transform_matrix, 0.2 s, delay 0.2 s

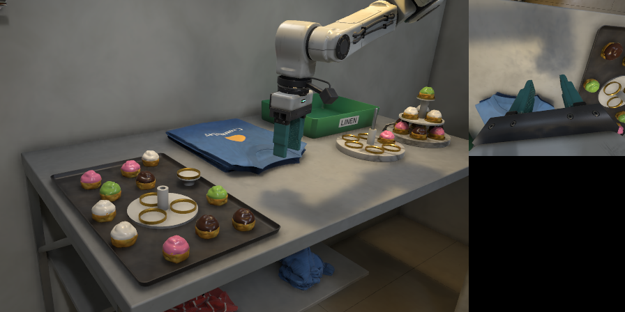R 612 -14 114, 0 0 -100, -4 100 0, 51. Base. Camera 196 719 410, 57 -74 -36, -78 -62 5
matrix: -0.999 -0.035 0.003 0.612 -0.035 0.999 -0.002 -0.014 -0.003 -0.002 -1.000 0.114; gripper: 0.051
base: 0.000 0.000 0.000

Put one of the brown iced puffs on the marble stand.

matrix: -0.993 -0.115 0.004 0.598 -0.115 0.993 -0.002 0.106 -0.003 -0.002 -1.000 0.091
